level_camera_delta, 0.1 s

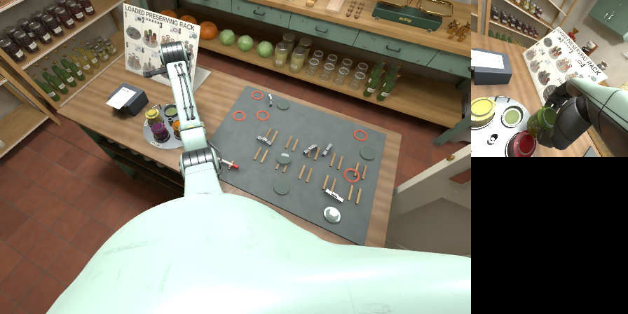R -230 641 695, 0 100 0, -25 -1 97, 50, tips 20 20 149, 31 90 150, 8 90 150, -14 51 67. Head -17 60. Camera 796, 0 87 50, 100 0 0

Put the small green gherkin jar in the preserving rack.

R464511500500494500485t501516498i500492499m500492498r500499501
